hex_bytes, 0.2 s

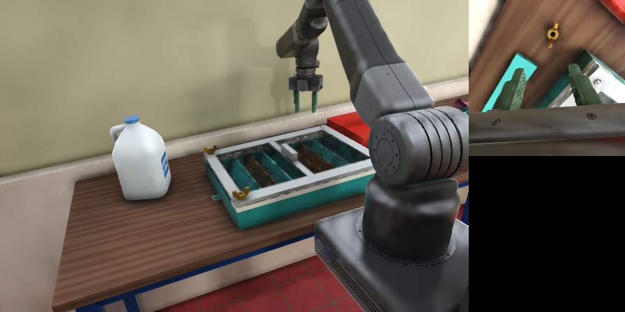R 225 407 1146, 0 100 0, 87 0 -50, 52. Base. Camera 533, -4 45 89, 100 9 0

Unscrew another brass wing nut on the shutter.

5AF6CF7CF801804950871800800800
